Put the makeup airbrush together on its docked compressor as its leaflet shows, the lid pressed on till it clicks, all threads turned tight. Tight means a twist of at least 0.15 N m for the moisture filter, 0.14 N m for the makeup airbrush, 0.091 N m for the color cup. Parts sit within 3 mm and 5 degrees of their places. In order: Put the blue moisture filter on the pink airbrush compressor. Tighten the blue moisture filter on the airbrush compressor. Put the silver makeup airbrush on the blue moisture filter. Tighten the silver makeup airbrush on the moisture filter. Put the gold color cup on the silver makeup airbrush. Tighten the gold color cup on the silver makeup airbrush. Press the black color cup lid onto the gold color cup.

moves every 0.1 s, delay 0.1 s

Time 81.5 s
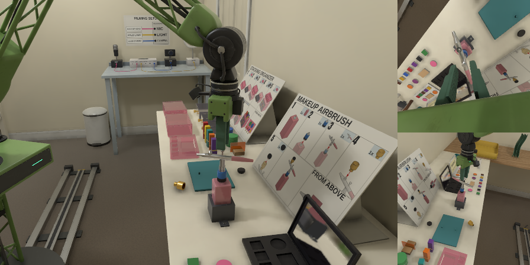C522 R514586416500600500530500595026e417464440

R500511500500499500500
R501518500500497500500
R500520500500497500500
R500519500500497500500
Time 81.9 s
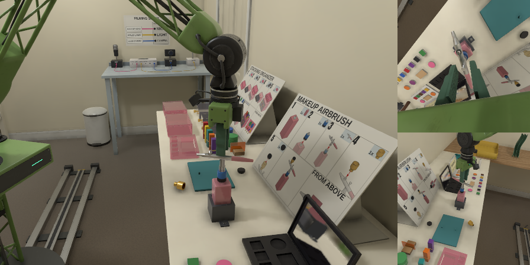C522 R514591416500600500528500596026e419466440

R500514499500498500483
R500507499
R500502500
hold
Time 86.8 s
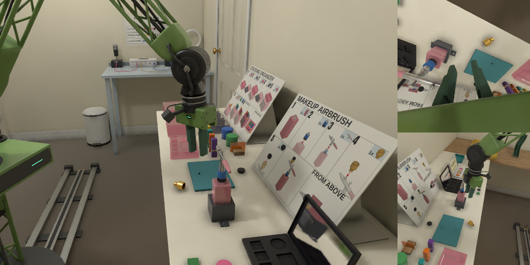C522 R499599433506600499424505564032e411458449

R488512512498460501500
R489512512498460501500
R489513513498460501500
R489512512498461501500
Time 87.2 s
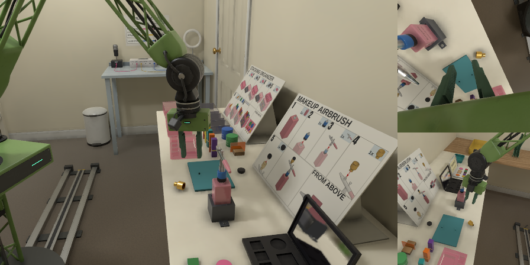C522 R494604439505600499401505511035e411458452

R489512512498461501500
R489513512499460501503
R489513512499460501500
R490515511499462501500
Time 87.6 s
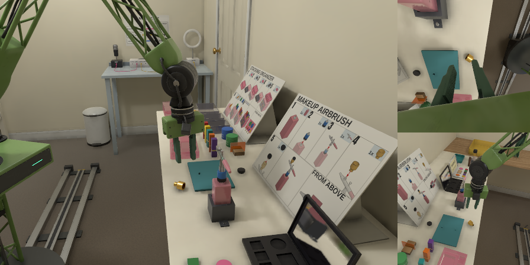C522 R489610444504600499412504453035e412458454

R492519509499465502500
R494525505499470502500
R497525503500477502500
R498520501500485502500
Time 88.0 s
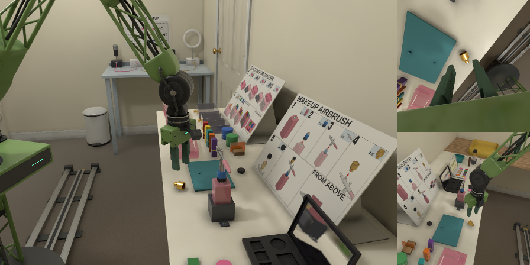C522 R486618448502600500446501416038e416461455

R499512500500492502500
hold
hold
hold
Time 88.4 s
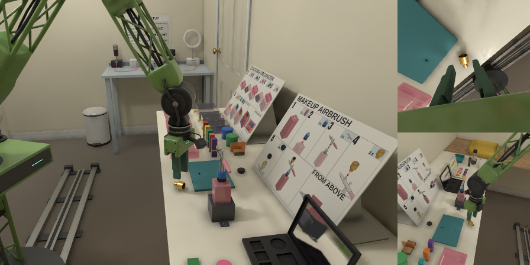C522 R485624448500600500459500409038e421465455

hold
R500505500500501500500
R500510500500502500500
R500517500500502500500
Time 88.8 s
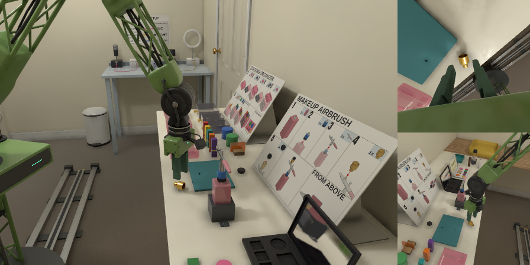C522 R485625448500600500458500409038e421465455

R499520500500502500500
R500521500
R500517500500501500500
R500513500
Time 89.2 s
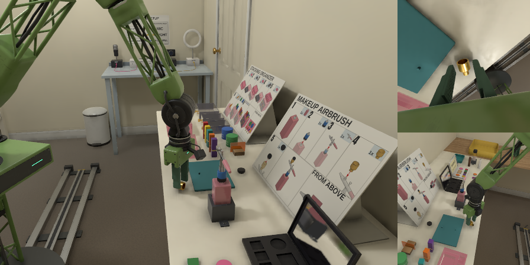C522 R485633448500600500456500410038e426470455

R500509500500500500493
R500505500
hold
hold
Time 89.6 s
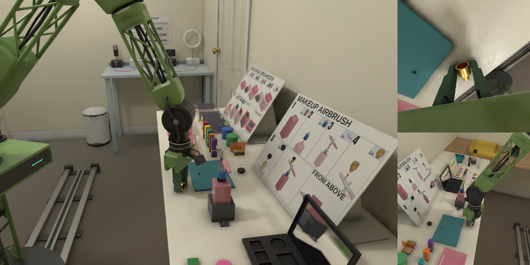C522 R485636448500600500456500410031e429472454

R500500500500500500469
hold
hold
hold
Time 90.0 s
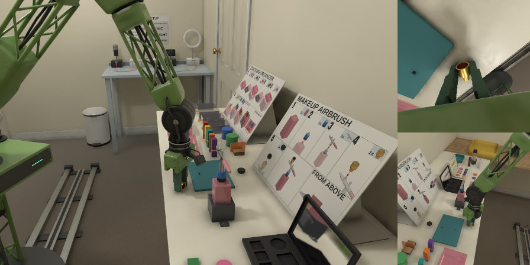C522 R485636448500600500456500410025e429472454

hold
hold
R500493500
R500486500501502500500
R500475501503509500500
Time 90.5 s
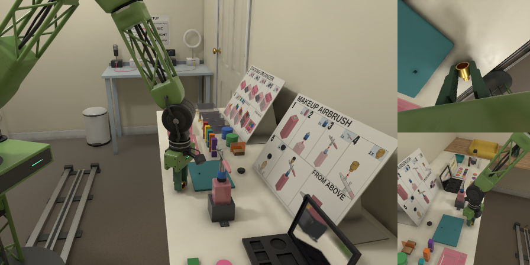C522 R485635448500600500456500410025e428472454

R500469501505518501500
R500466501508532502500
R500468501511543504500
R501469502514548505500
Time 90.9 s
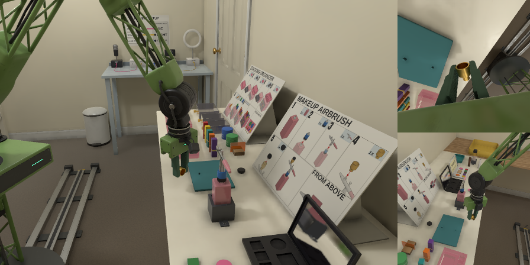C522 R485622448500600509427506432025e420465453

R501469503516549506500
R501469503518549508500
R501469502520548509500
R501468502521547511500
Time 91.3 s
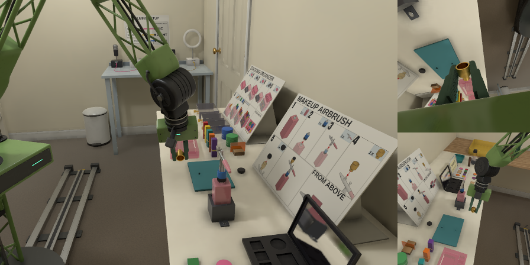C522 R485610449504596528401507490025e412459446

R501468502523546512500
R502468503524545513500
R502469502526544514500
R504474500528542516500
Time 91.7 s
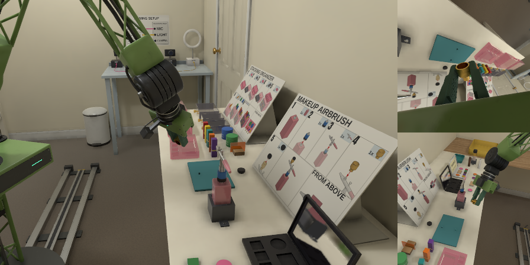C522 R486594450518582554423478560025e404455439

R506481498529540518500
R509491497531539519500
R511497495532537520500
R511500493533536520500
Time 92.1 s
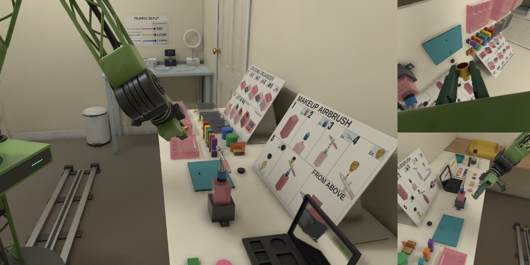C522 R489587450536562570477434571025e402455432

R512501493534534521500
R512500493535533521500
R513501491536532520500
R512500491538532519500
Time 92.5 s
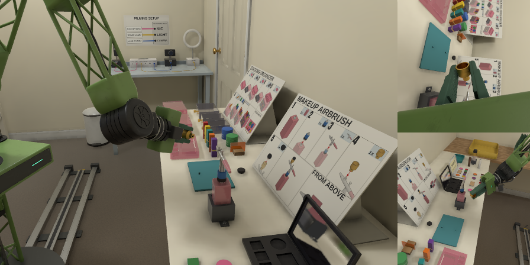C522 R495588446556540572530409527025e407460424

R513501491539531519500
R513501490540529517500
R513501490540529516500
R514502489541529514500
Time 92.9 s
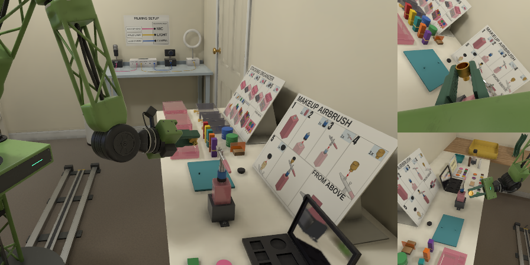C522 R500588442579519559550425457025e413466421

R514502489542528511500
R514502487542527508500
R513502488539525505500
R510501491530519502500
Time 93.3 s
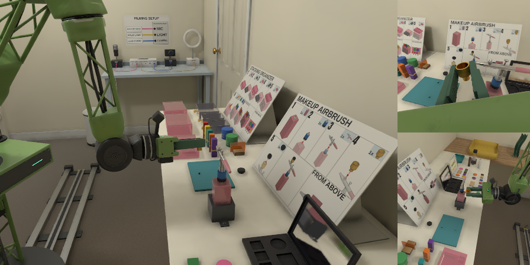C522 R506588437595505531531476408025e421472425

R506501495519512501500
R503500498509506500500
hold
hold
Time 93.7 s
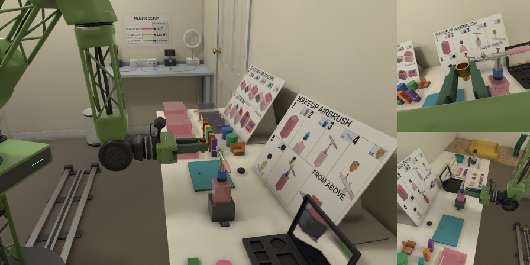C522 R508589435599500516516500401025e426475430

hold
R500492500500500500500
R502484498
R508478492
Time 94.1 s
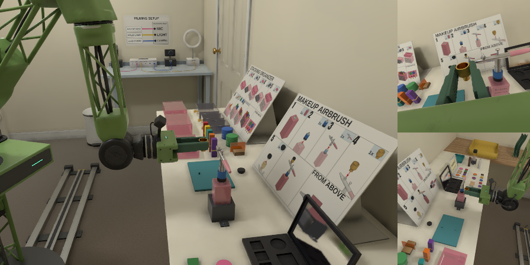C522 R508587435599500516516500401025e426474431

R517479485
R522483480
R523490479
R517499485500501501500
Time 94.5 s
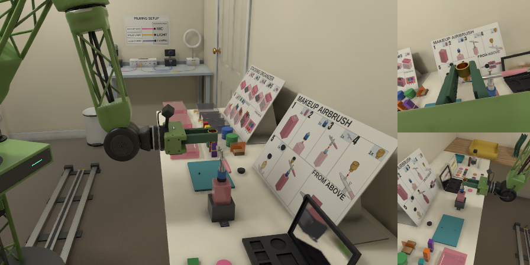C522 R516579428599500516516500401025e419469430

R508503492
hold
hold
hold
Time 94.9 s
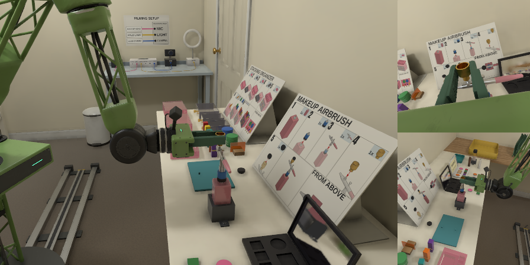C522 R519579425599501515515500401025e420470428

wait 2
R500501499
R501502499
R501503500
R500503500
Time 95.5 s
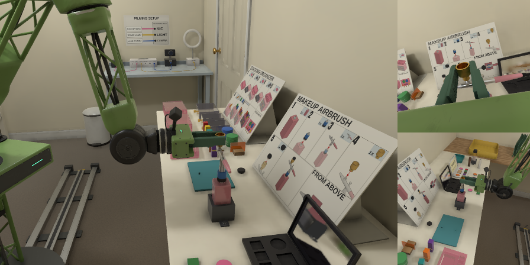C522 R519580425599501515515500401025e420470428

R500503500
R500503500
R500504500
R500504500
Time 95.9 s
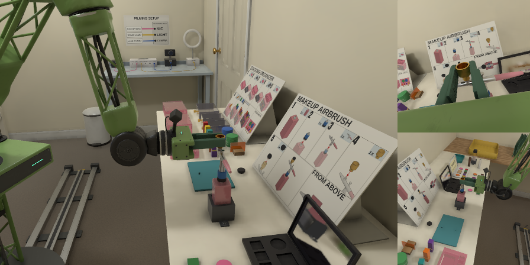C522 R519581425599501515515500401025e421471428

hold
R500500500
R501500500500500500500
hold
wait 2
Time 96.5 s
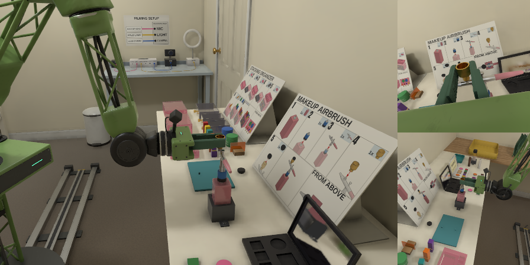C522 R519581425599501515515500401025e422471428

hold
R500501499500500500510
R500501499500500500509
hold
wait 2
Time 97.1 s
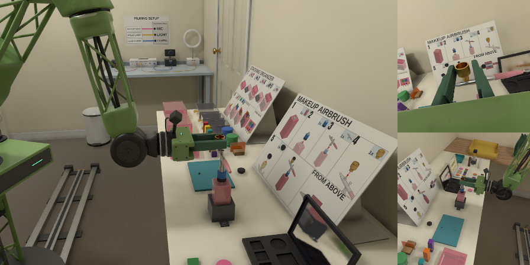C522 R519582425599501515515500401034e422472427

R497499500
R491499499
R487496499494496499500
R485492499486491497500
R488486500476484494500
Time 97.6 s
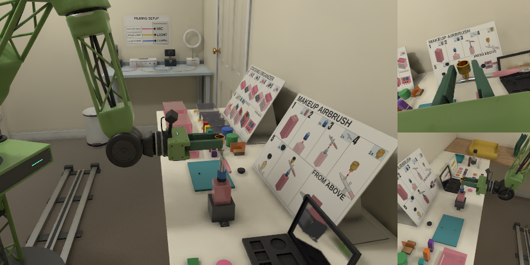C522 R516581424599501517517496402034e420470426

R492482502466478491500
R495480503460475488500
R495480503459474486500
R496484503459474484500
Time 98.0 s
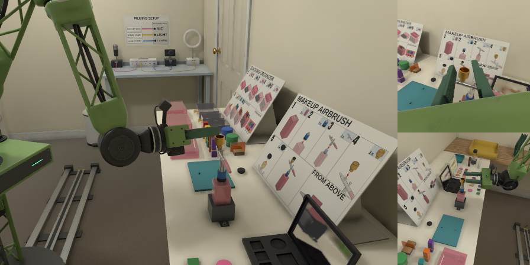C522 R512574425590503543539452422034e412467418

R497490502459474483500
R499496503460473483500
R500501502461472482500
R501505501462471482500
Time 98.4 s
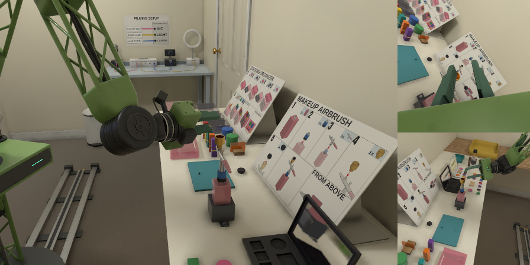C522 R511569426571518569541411481034e407464415

R501506501462470482500
R501505501463470481500
R500505501465469481500
R500506500466467482500
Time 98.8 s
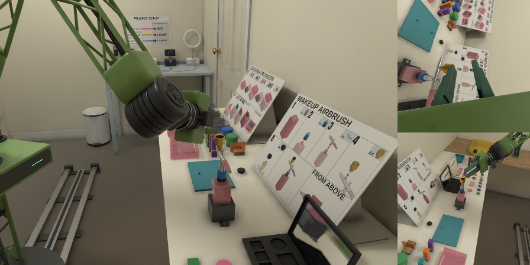C522 R511571427546544577509411545034e408464416

R501506499466466483500
R501506499467465484500
R501506499469463485500
R502506498470461487500
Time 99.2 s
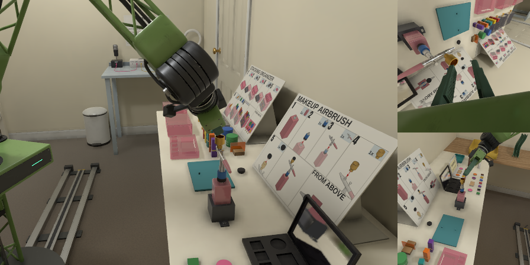C522 R511574426525571566458447573034e409463423

R502506498470461488503
R501505499471459489500
R501504498472458491500
R502505497474458494500
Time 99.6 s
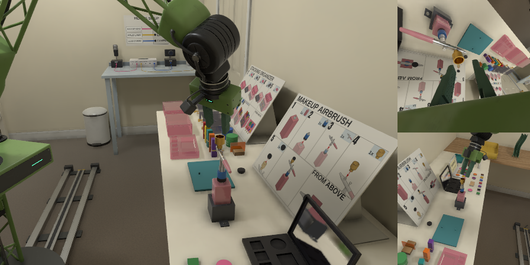C522 R512576425508592539413487548037e411461433

R502504497475458497500
R502503498479465499500
R502502499485475499500
R500501499491486500500
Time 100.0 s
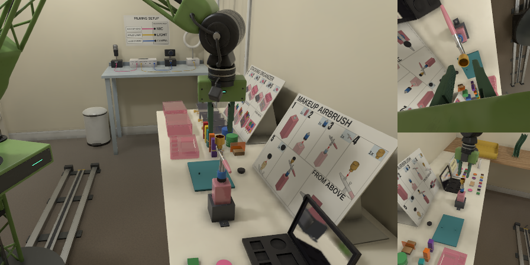C522 R513577424500600507400501492037e413461443

R500501500496494500500
hold
R499500500
hold
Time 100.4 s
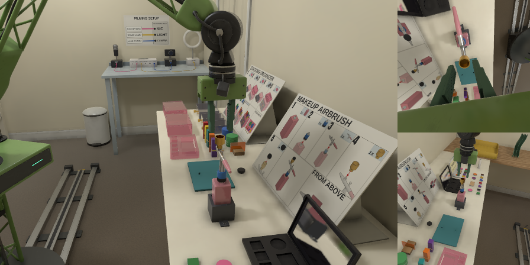C522 R513578423500600499402500479037e413460445

hold
R500504500
R500509500
R500515500
R499518501
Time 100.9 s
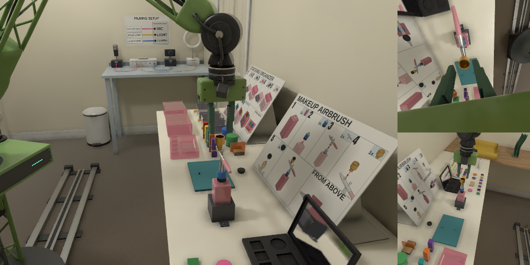C522 R513579424500600499402500479037e414461445

R499516501
R500511500500500500463
R500505500
hold
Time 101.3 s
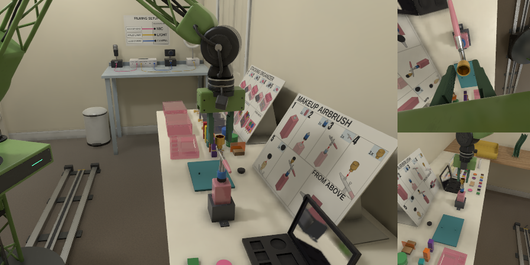C522 R513586424500600500402500479035e416463445

hold
hold
R500500500
R500500500500503500500
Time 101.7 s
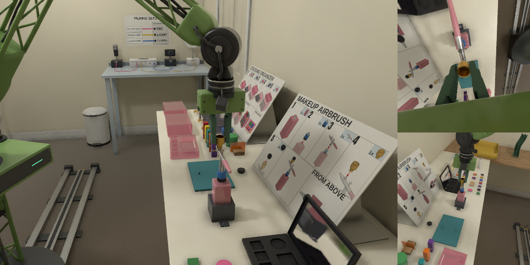C522 R513586424500600500402500479025e416463445

R500500500500517500500
R500500500500532500500
R500500500500539500500
R500500500500541500500
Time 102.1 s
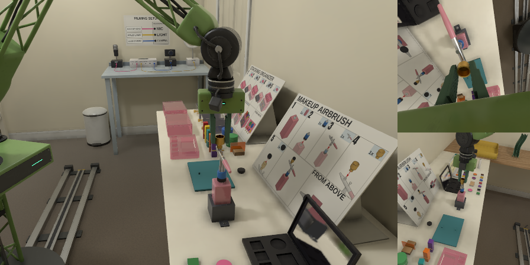C522 R513586424500600499400500503025e416463445

R500500500500541500500
R500500500500541500500
R500500500501541500500
R500500500501541500500
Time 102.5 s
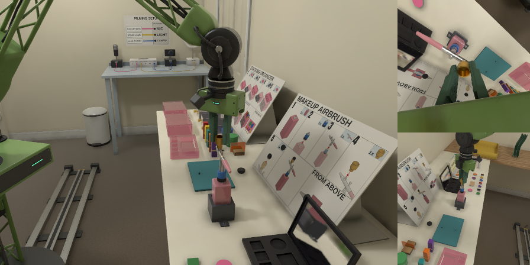C522 R513586424500600499420500560025e416463445

R500500500500541500500
R500500500500541500500
R500500500500541500500
R500500500500541500500
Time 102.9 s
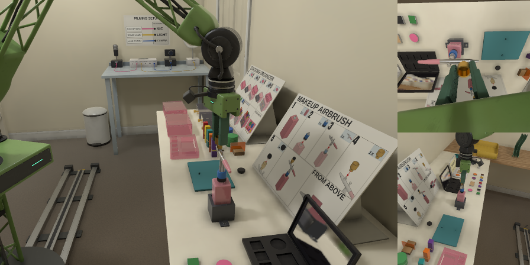C522 R513586424500600500468500595025e416463445

R500500500500541500500
R500500500500541500500
R500500500500541500500
R500500500500541500500
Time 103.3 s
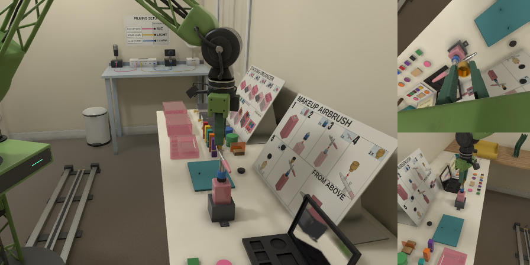C522 R513586424500600500528500596025e417463445

R500500500500541500500
R500500500500541500500
R500500500500541500500
R500500500500541500500
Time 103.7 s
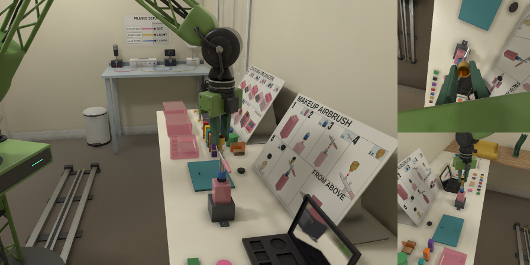C522 R513586424500600500578500563025e417463444

R500500500500540500500
R500500500500540500500
R500500500500541500500
R500500500500541500500
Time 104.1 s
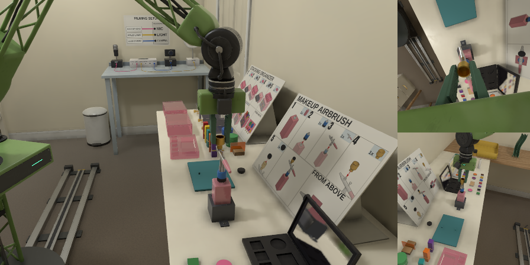C522 R513586424500600500600500507025e417463444

R500500500500541500500
R500500500500541500500
R500500500500541500500
R500500500500541500500
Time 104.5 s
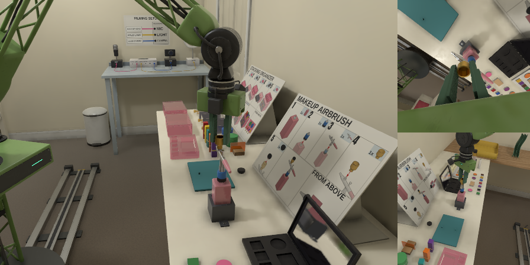C522 R513586424500600500586500449025e416463444

R500500500500541500500
R500500500500541500500
R500500500500541500500
R500500500500541500500
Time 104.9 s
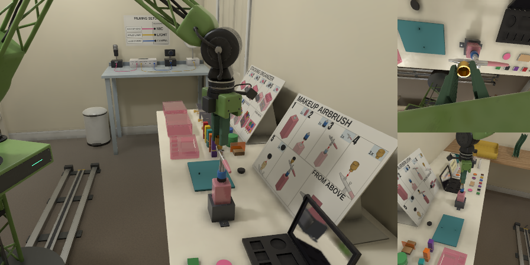C522 R513586424500600500541500409025e416463444

R500500500500530500500
R500500500500514500500
hold
hold
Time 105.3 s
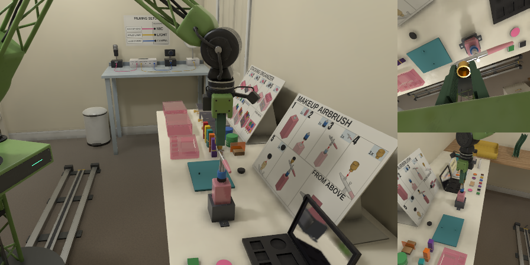C522 R513586424500600500500500400025e416463444

R500500500500500500512
hold
hold
hold
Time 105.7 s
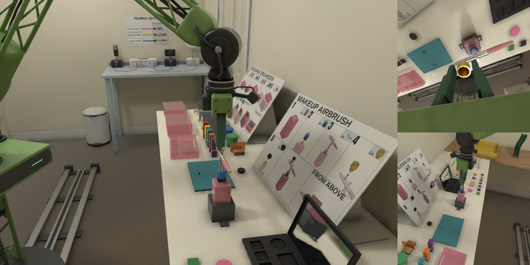C522 R513586424500600500500500400037e416463444

R500500500500496500500
R500500500500481500500
R500500500500467500500
R500500500500460500500
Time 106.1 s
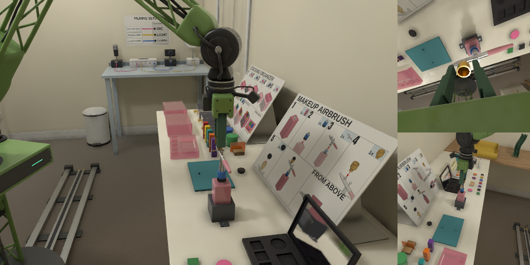C522 R513586424500600500511500401037e416463444

R500500500500459500500
R500500500500459500500
R500500500500459500500
R500500500500459500500
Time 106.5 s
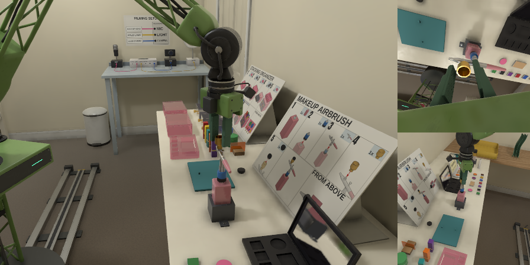C522 R513586424500600500565500424037e416463444

R500500500500459500500
R500500500500459500500
R500500500500459500500
R500500500500460500500
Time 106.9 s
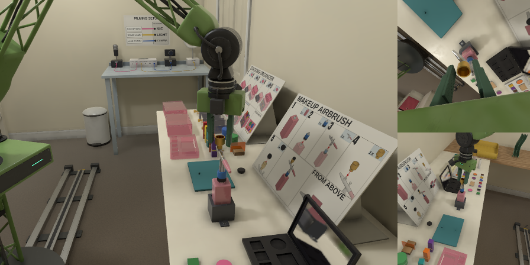C522 R513586424500600500597500475037e417463444

R500500500500460500500
R500500500500459500500
R500500500500459500500
R500500500500459500500
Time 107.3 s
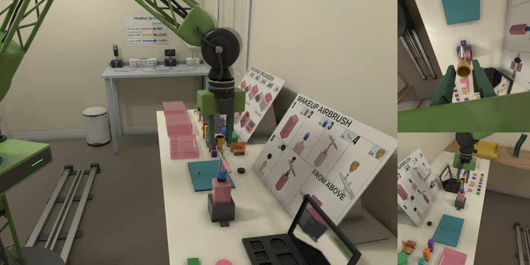C522 R513586424500600500594500535037e417463444

R500500500500459500500
R500500500500459500500
R500500500500459500500
R500500500500459500500
